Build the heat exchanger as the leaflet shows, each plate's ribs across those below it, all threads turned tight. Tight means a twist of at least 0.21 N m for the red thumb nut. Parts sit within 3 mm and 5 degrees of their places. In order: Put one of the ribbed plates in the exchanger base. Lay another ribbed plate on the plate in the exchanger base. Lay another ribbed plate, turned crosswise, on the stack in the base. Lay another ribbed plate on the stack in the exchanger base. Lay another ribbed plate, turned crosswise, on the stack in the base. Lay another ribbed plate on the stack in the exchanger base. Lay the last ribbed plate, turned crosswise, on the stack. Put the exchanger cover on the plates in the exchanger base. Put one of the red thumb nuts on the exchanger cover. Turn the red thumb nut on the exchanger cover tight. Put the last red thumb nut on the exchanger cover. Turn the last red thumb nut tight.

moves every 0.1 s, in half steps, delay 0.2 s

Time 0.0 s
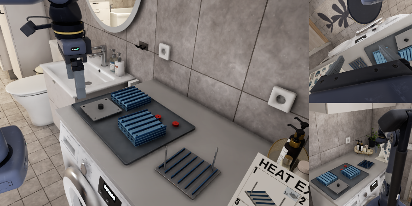C530 R454570387501600500454500589110e370510393

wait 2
R500502500e500490500
Re500478500
Re502470501
Re502468501
R498500499e502466501
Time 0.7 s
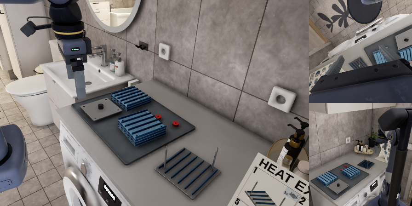C530 R454570387501600500454500589110e370508393

Re502468501
R500498500e503474499
Re502484501
hold
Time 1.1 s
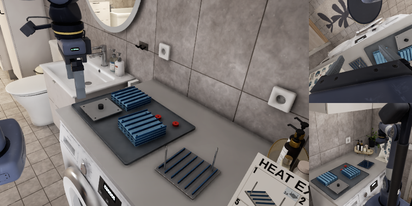C530 R454570387501600500454500589110e370501393

hold
hold
hold
hold
B501497500
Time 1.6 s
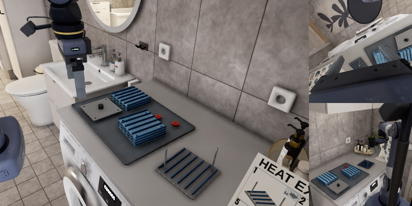C530 R454570387501600500454500589110e371499393

B503486500
R501500496 B505472500
B508460500
B510450500
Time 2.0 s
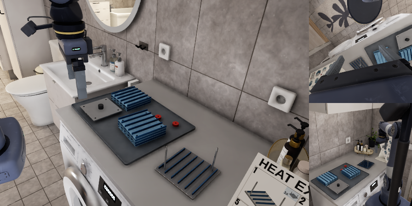C530 R456569385501600500454501589110e372499391

B511444500
B511442500
B510445500
B509452500
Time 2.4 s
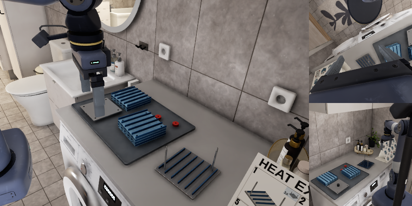C530 R471570366501600500454500589110e385499374

B508462500
B505475500
B502488500
hold
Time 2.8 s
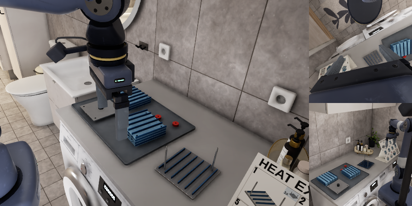C530 R482570351501600500454500589110e399499358

hold
hold
hold
hold
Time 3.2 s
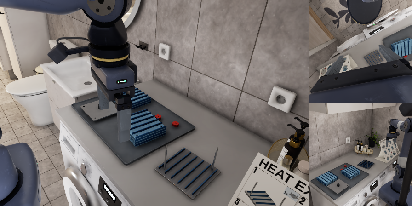C530 R484570350501600500454500589110e400499355

hold
R512510510500502500500
R525522520500506500500
R538534533500516500500
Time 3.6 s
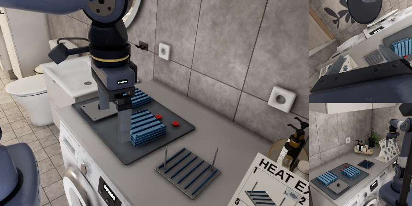C530 R484570349501600500455500589110e400499355

R548542542500528500500
R551546543500534500500
R551544543500536500500
R550544543501536498500
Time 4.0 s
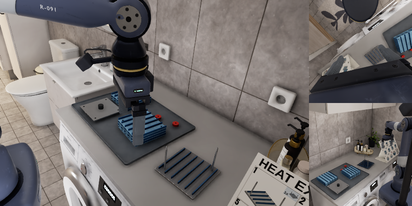C530 R492577356500600500466500594110e409499355

R550544543501536498500
R550544543501538498500
R550544543500538500500
R550544543500538500500
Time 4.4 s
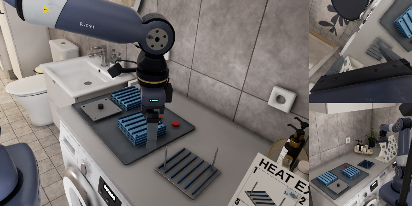C530 R503586366500600500493500600110e423502358

R550544543501538498500
R550544543501536498500
R550544543501538498500
R550544543500538500500
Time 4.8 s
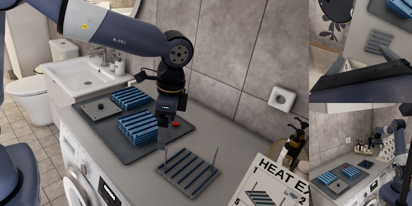C530 R515598377500600499525501597110e436508362

R548542542500536500500
R548544542501536498500
R550546543501538498500
R551544543503534499500
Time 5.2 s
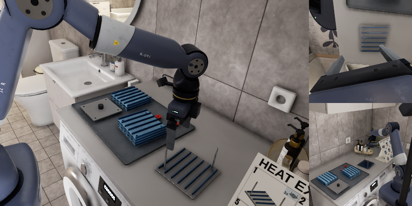C530 R526607386500600499551501586110e449516367

R550544543503528499500
R538534533500518500500
R526524523
R513510510501502498500
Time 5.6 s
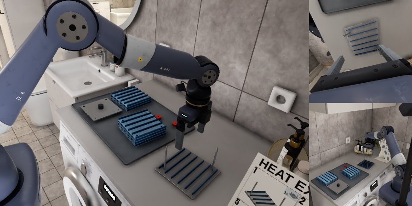C530 R537617396499600500570500571110e461527373

hold
R498498499
hold
hold
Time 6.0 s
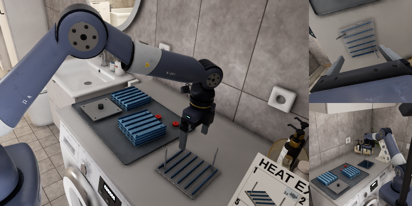C530 R540620398500600500572500570110e465531375

hold
R497498497
R497496497
hold
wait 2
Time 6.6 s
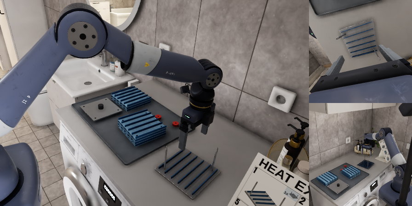C530 R540619398500600500571500570110e464531375

R488502511500496500460
R475506526500492500460
R467510538500482500460
R464510541500470500460
R462512543500466500460
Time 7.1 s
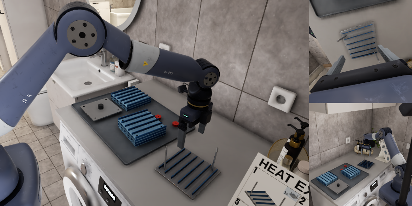C530 R538620401500600500569500572100e463530376

R462510541500464500466
R464510541502464501500
R467510540502466501500
R467510540500464500500
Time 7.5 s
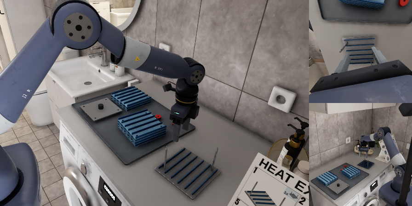C530 R530623410500600499550501587064e460528381

R465510539500464500500
R464510541502466501500
R464510541502464501500
R465510539500464500500
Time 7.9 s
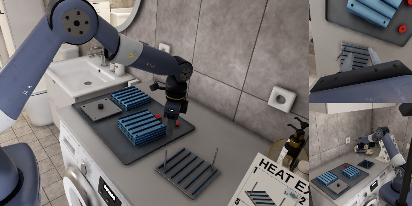C530 R523626419500600500525500597048e457527385

R465512539500464500500
R467512540500466500500
R465510539500466500500
R465510539502464501500
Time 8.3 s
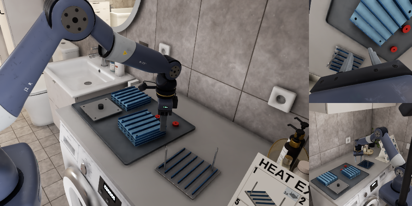C530 R516628428500600500501500600048e454527390

R467510540502464501500
R467510540500466500500
R465510539500466500500
R464512541500466500500
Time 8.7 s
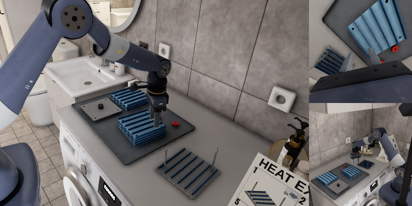C530 R508631438500600500471500596048e451527395

R463512545502468501500
R467510538502480501500
R475506528500492500500
R486502512500498500500
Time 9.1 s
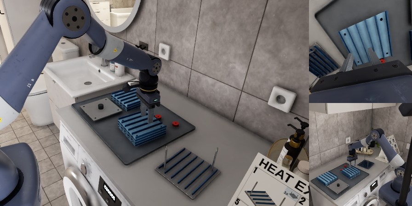C530 R501634446500600499450501587048e448529400

R495500503
hold
R499498497
R499500497
R497510497
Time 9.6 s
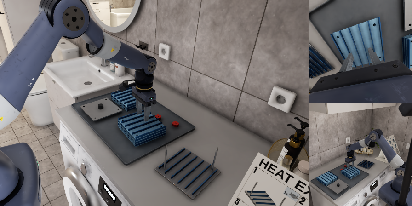C530 R497635452500600500445500583048e447529403

R495522496
R494526498
R496524499
R499520497
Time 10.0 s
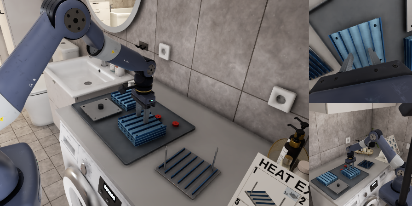C530 R496639452500600500445500583048e447530403

R499518497
hold
R499500497
hold
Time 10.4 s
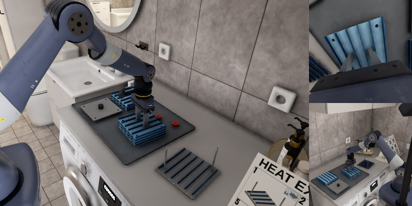C530 R496643452500600500445500583048e449533405

hold
R501498498500500500460
R501498498500500500460
R499498497500500500460
R499498497500500500465
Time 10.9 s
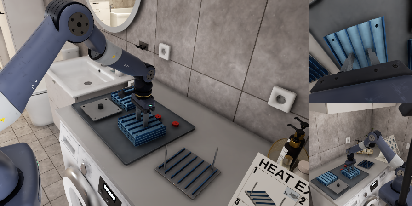C530 R496643452500600500445500583040e449533405

hold
hold
R499488496
R499470496
R508452488500506500500
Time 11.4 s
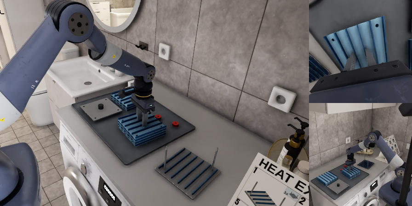C530 R496643452500600500445500583032e449533405

R519438472500514500500
R529440461500522500500
R532456458500530500500
R533470456500536500500
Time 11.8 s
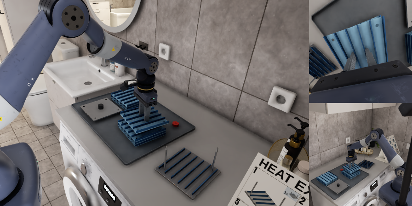C530 R499632448500600500451500587032e447529401

R535476454501538498500
R536478452501538498500
R536482452500538500500
R536484452500538500500
